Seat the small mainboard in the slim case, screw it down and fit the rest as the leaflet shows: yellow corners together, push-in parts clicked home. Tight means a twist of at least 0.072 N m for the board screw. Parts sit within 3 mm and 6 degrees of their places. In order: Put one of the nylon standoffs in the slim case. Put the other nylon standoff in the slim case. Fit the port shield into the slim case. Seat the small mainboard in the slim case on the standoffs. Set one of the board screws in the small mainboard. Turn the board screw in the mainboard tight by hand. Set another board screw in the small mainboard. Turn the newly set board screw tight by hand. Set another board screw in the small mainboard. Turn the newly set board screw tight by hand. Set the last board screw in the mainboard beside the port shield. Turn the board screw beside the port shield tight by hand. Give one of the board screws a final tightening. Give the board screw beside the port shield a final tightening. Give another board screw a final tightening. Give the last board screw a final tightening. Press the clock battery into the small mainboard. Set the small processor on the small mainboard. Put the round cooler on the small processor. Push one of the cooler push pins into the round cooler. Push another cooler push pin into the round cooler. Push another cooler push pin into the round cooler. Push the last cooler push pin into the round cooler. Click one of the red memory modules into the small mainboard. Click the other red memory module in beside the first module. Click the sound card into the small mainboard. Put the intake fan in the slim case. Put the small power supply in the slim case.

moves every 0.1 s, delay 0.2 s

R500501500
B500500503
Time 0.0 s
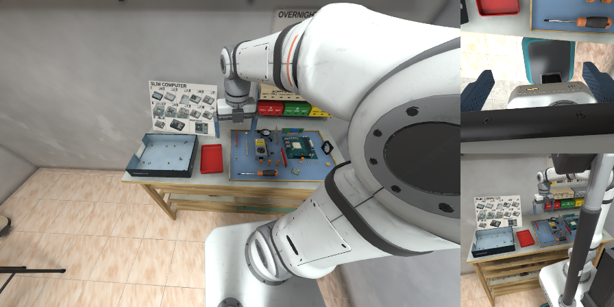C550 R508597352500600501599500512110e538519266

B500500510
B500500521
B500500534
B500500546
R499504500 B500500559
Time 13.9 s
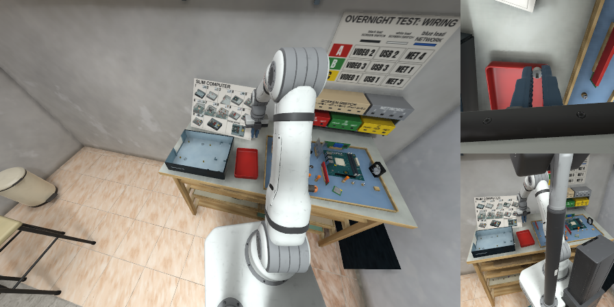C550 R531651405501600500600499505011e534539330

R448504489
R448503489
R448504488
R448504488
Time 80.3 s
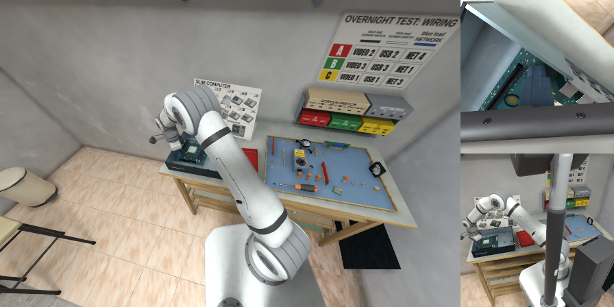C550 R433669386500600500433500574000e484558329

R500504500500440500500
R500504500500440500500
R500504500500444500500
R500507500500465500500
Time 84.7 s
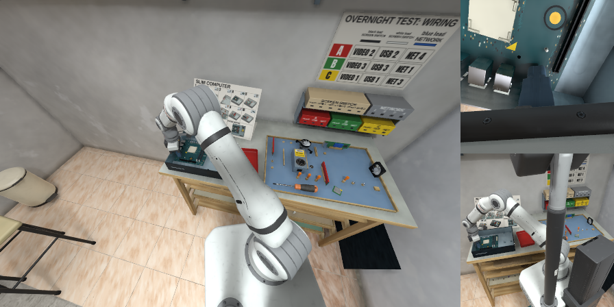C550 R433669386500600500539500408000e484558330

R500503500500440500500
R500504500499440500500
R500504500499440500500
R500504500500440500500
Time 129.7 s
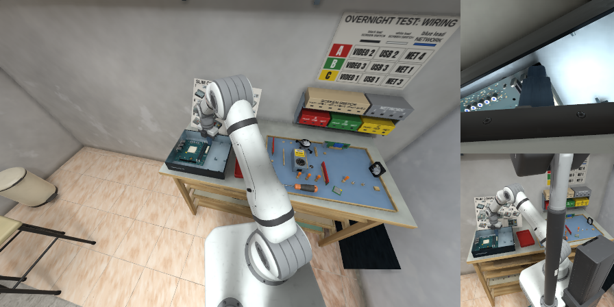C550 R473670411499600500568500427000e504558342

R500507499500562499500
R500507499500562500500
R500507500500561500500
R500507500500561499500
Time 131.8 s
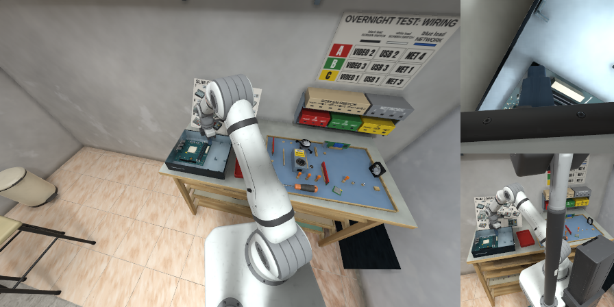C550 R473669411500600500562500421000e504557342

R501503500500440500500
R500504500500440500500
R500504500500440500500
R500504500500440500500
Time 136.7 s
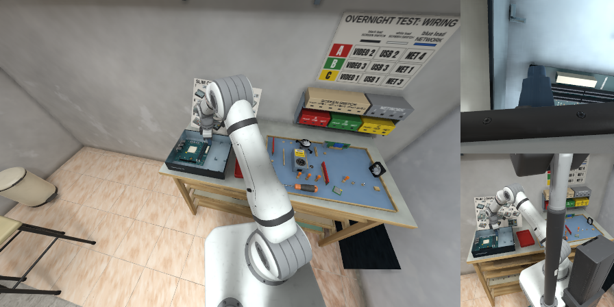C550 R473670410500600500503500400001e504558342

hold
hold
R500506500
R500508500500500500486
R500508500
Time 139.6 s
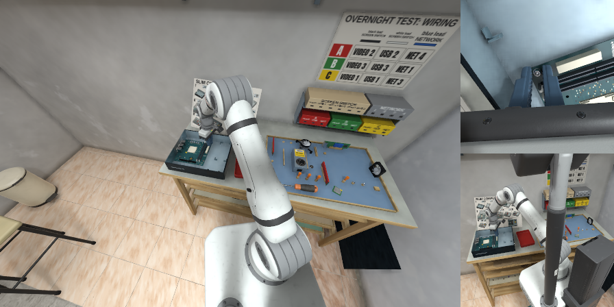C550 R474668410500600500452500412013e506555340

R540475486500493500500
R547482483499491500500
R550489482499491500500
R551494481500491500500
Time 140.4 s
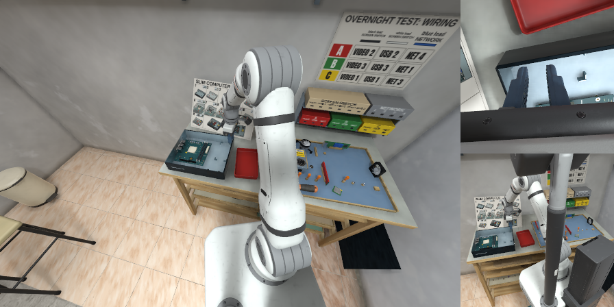C550 R513651396499600501475500403022e527536325

R552504481500488500500
R552504481500488500500
R552503481500488499500
R552504481500488499500
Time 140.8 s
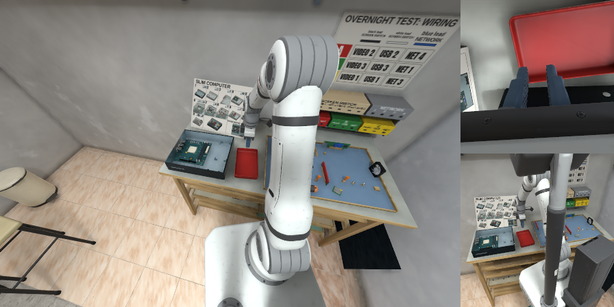C550 R535651388499600500492500400022e536532319

R552504481500488500500
R552504481499487500500
R552504482499487499500
R552504482500487499500
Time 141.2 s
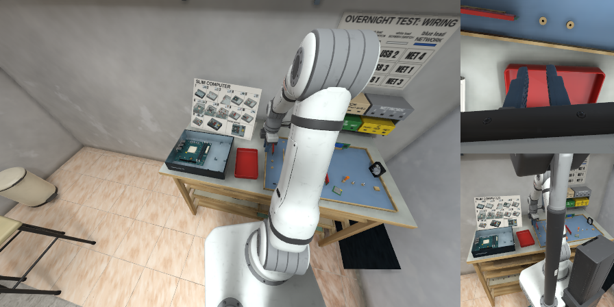C550 R558651380499600500510500401022e545529314

R553504481500487499500
R553503481500487500500
R552504482500488500500
R552504482500488499500
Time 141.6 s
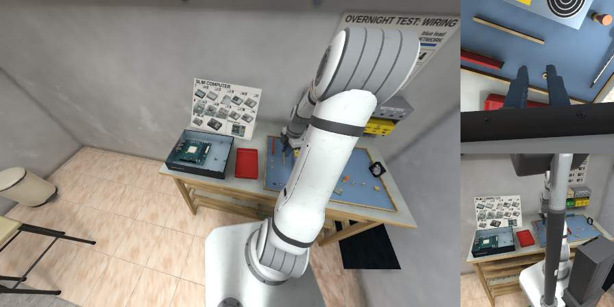C550 R578651373500600500527500404022e554529310

R552504482499488499500
R553504482499488499500
R553504482500489499500
R552504482500489500500
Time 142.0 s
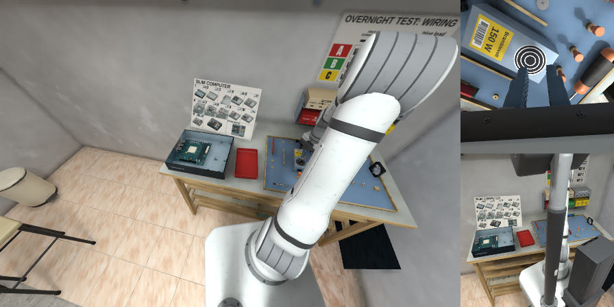C550 R601651365499600500544500410022e564531308

R552504481500489500500
R553504482500490499500
R553504482500491499500
R552505482500491500500
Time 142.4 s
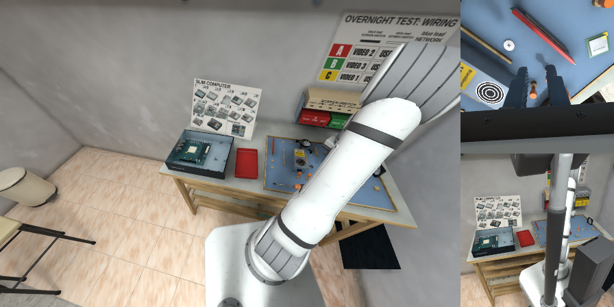C550 R623651357499600500558501419022e575534306

R552507482500491500500
R549512482500491499500
R538526486500492499500
R526537491499494499500
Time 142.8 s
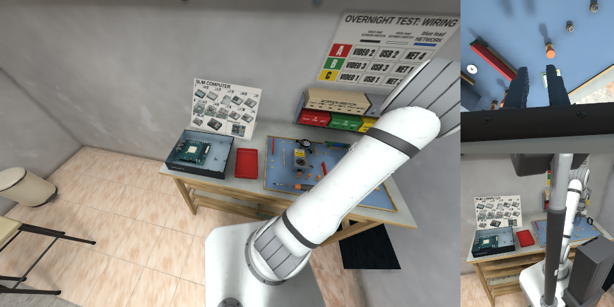C550 R646652349499600501569501428022e587540305

R513537496
R504529499
R499517500
hold
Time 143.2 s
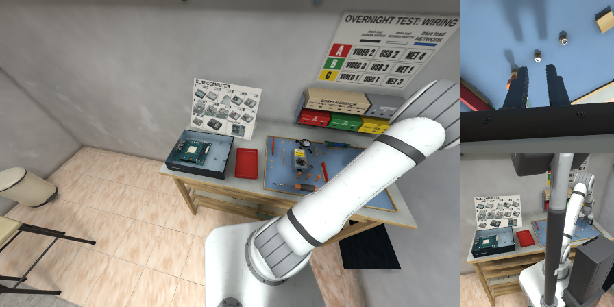C550 R655664345500600500574500433022e596547307

hold
R500503500
R500505500500500500496
R501510500
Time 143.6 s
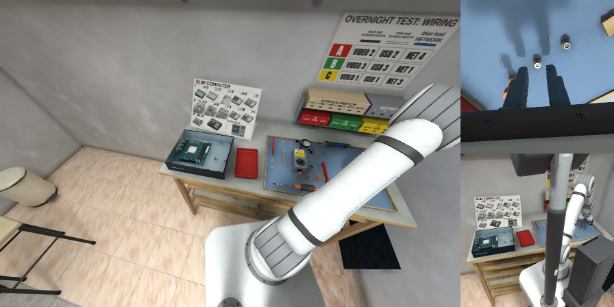C550 R655666345500600500574500433022e596548308

R502514501
R502515501
R501514500
hold
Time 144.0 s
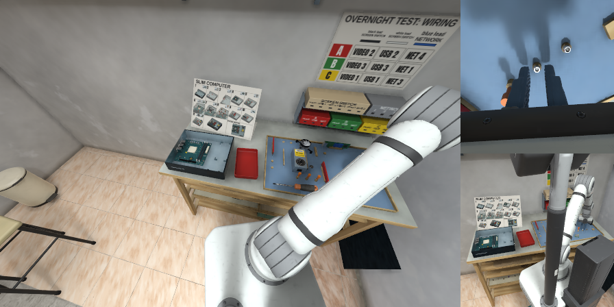C550 R656670346500600500574500433018e598550309

hold
hold
R499504500
R500504500500500500482
R500504500
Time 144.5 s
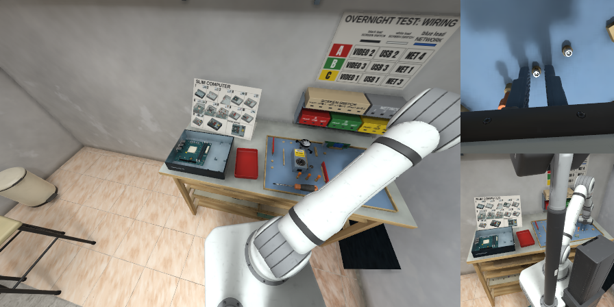C550 R656671346500600500574500433018e598550309

hold
hold
hold
hold
hold
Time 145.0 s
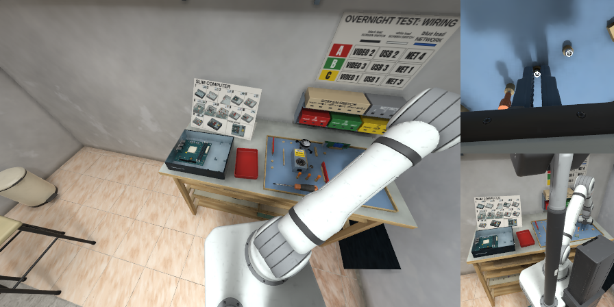C550 R656671346500600500574500433008e598550309

hold
R500498500
R500492500
R500486500
R500486500
R500492500
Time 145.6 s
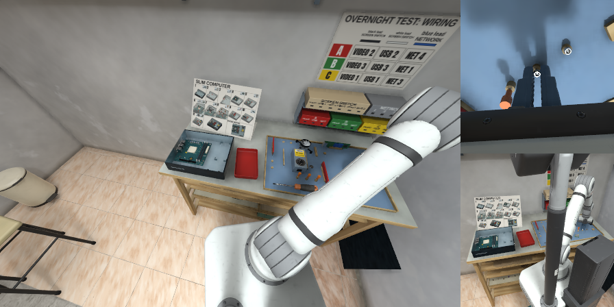C550 R656668346500600500574500433008e597548308

hold
hold
R500504500
R499502500
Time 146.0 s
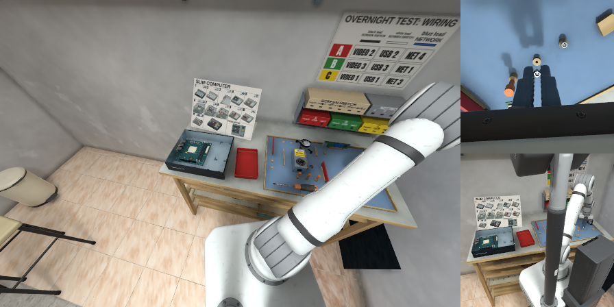C550 R656664346500600500574500433008e595547307

R497494501
R492485501500499500500
R478480503500495500500
R464481506500491500500
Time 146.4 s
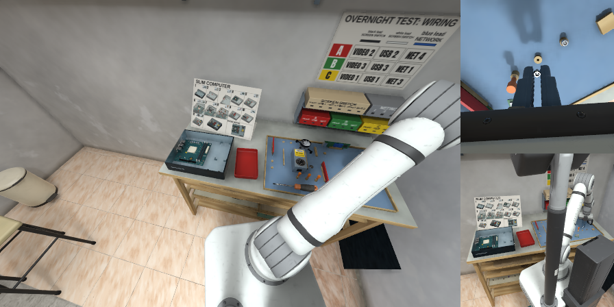C550 R654660346500600500574500433008e593544306

R454487509500488500500
R450495509500485501500
R449500509500484501500
R448502510500484501500
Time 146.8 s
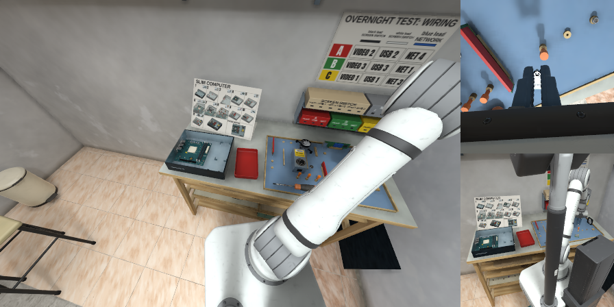C550 R636653349501600500585499447008e580536305

R447503510500483501500
R447504509500482501500
R447504509501482500500
R447504509500481500500
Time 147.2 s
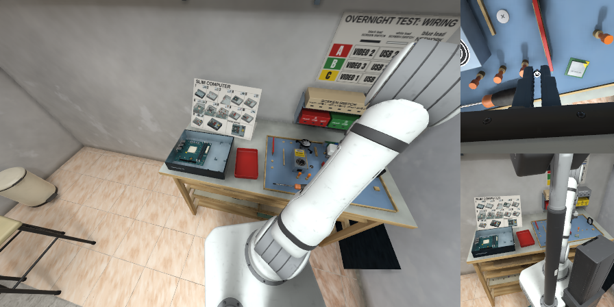C550 R613652353500600500595500470008e568530304

R447504510500480501500
R448504510500479501500
R448504509500479501500
R448503509500479501500
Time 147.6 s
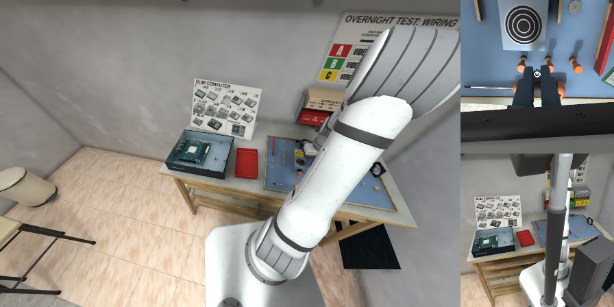C550 R590652357501600500600499499008e557527303

R448504510500478501500
R448504510500477501500
R447504510500477501500
R447503510501477501500
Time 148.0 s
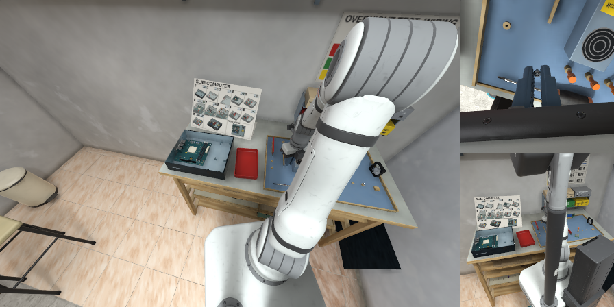C550 R565652362501600499593500536008e548525303

R447504510501477501500
R448504510500478501500
R448504511500478501500
R447504511500478501500
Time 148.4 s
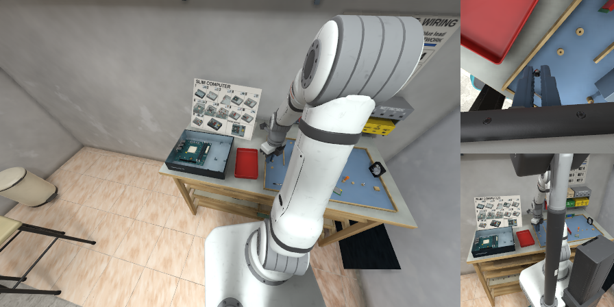C550 R545652366500600500579500562008e540525304

R447504510500479500500
R447504510500480500500
R447504511500480501500
R447503511500480501500
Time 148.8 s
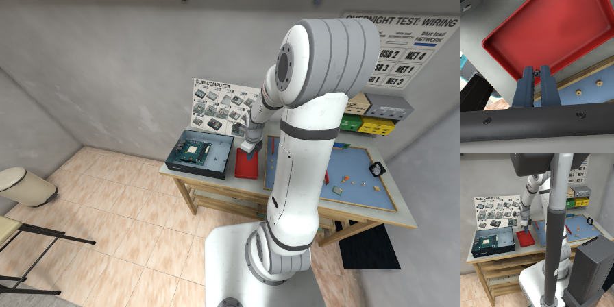C550 R522652370501600500555499583008e531526307

R447504511500481501500
R447504511500483501500
R447505511500483501500
R447505511500483501500
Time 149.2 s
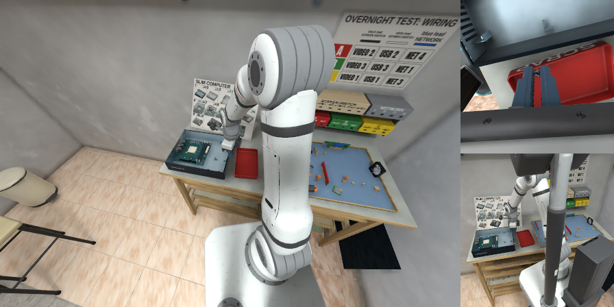C550 R496652374501600500527500596008e522529312

R448509511500484501500
R450515510500485500500
R457524508500488500500
R466530506500491501500
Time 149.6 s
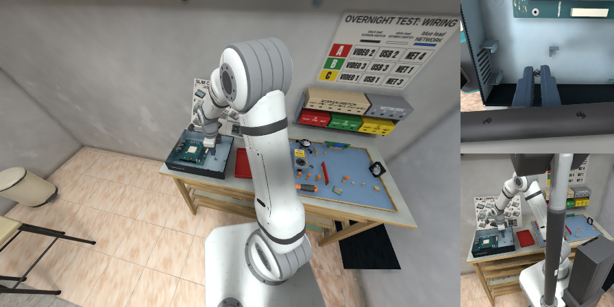C550 R477655378501600500506500600008e510535318

R480530504500495501500
R491525502
R498516500
hold
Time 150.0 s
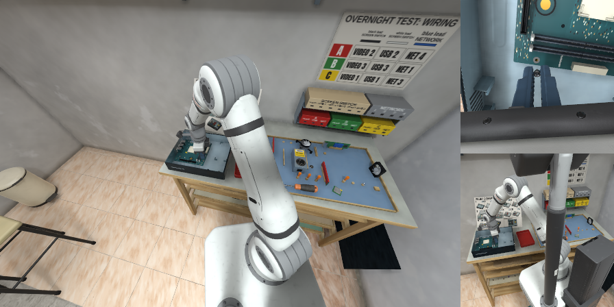C550 R467665380500600500497500600008e502542324

hold
hold
R500509500
R500514499
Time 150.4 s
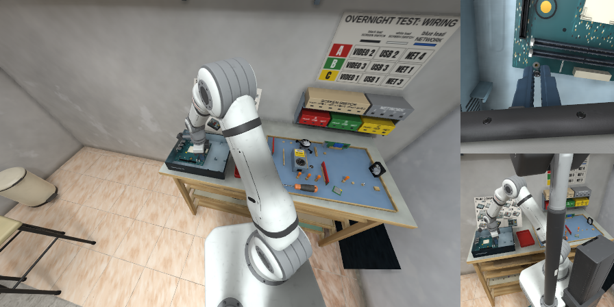C550 R467666380500600500497500600008e502543325

R500514499
R500510500
R501507500
R501506500
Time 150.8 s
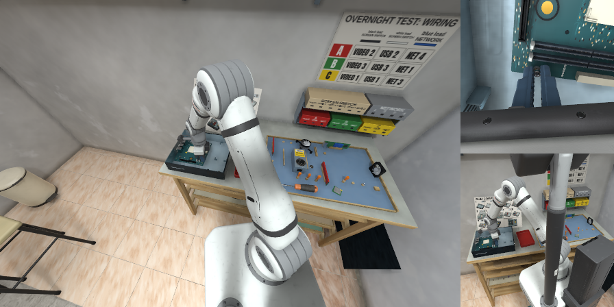C550 R467670380500600500498500600008e501544326

R500507500
R500507500
hold
hold
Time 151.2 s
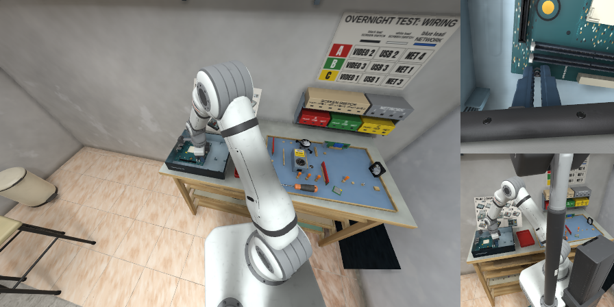C550 R467671380500600500498500600008e501545327

R500505501501514500500
R500505501501529500500
R500505501500535500500
R500505501500534500514
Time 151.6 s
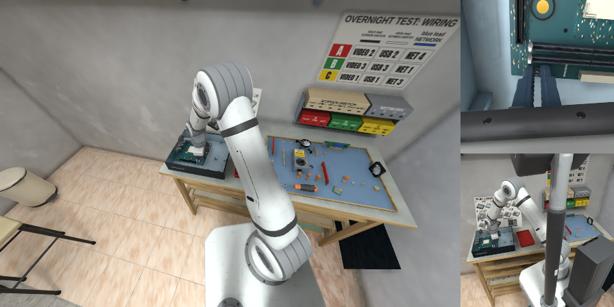C550 R467671380500600500524500597008e501545327

R500505501500522500505
hold
R500504500
hold
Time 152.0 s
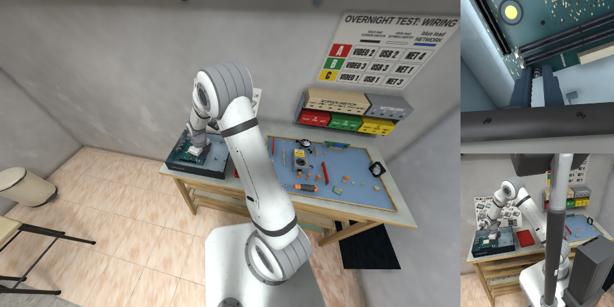C550 R467671380500600500548500588013e501545327

hold
hold
R500499500
R500496499500500500487
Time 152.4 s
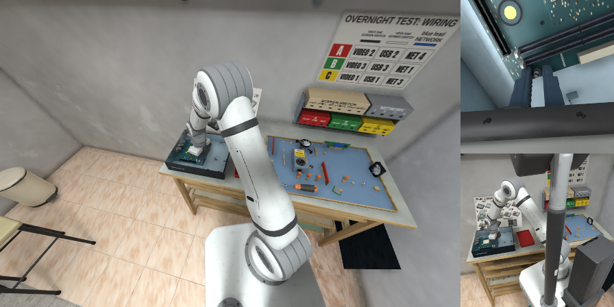C550 R467671380500600500548500588013e501545327

R500497499
hold
hold
hold
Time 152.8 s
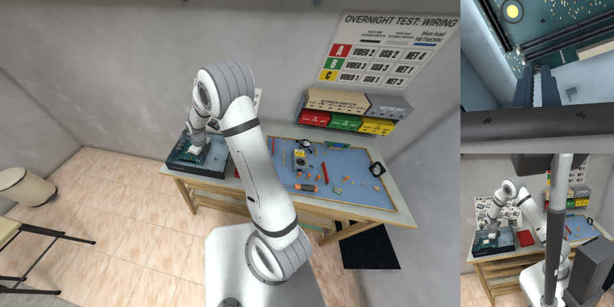C550 R467668379500600500548500588000e501544325

hold
R501508500
R501511500500504500500
R500510500500524500500
R500508500500545499500
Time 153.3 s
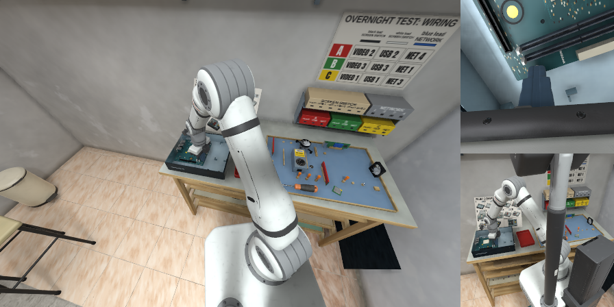C550 R467670379500600500549500587000e501544326

R500508501500555499500
R500508501500557500500
R500508501501558500500
R500508501500558500500
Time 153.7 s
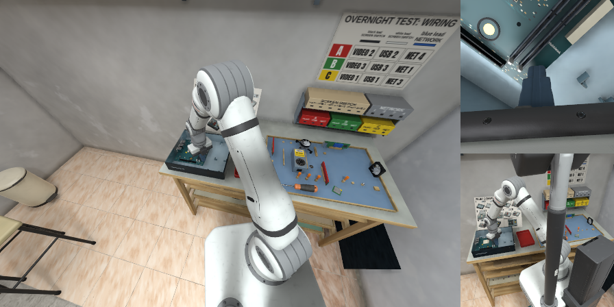C550 R467670380500600500591500540000e501544327

R500508501500558500500
R501508501500558499500
R501508501500558499500
R501508501500558500500
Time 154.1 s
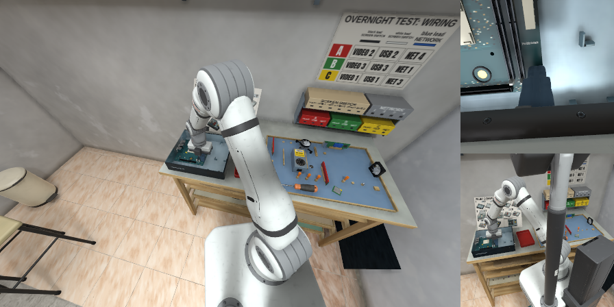C550 R466670380500600500585500448000e501544326

R501508501501558500500
R501508501501557499500
R501508501500557499500
R501508500500558500500
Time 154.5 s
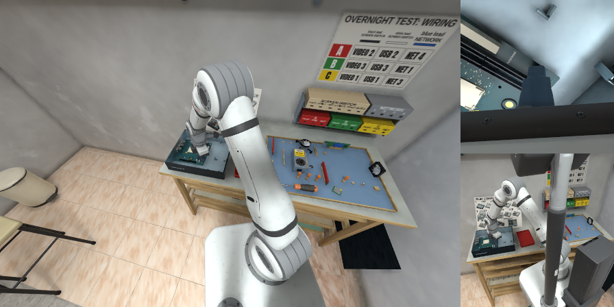C550 R466670380500600500527500404000e501544326

R501508500500558500500
R501508500500554499500
R501508500500534499500
R501508500500513500500
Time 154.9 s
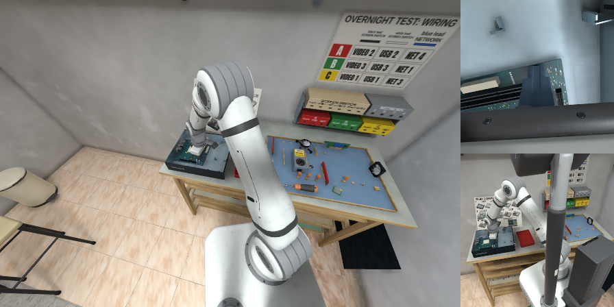C550 R466670380499600500446500416000e501544326

hold
hold
R501504500500500499500
R501501500500496499500
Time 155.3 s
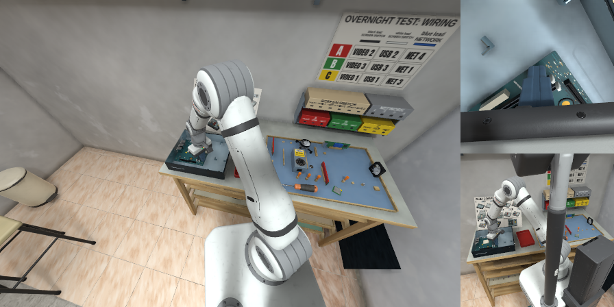C550 R466670380499600500430500428000e501544326

R501501500500475500500
R500502499500453500500
R500503500500442500500
R500504500500440500500
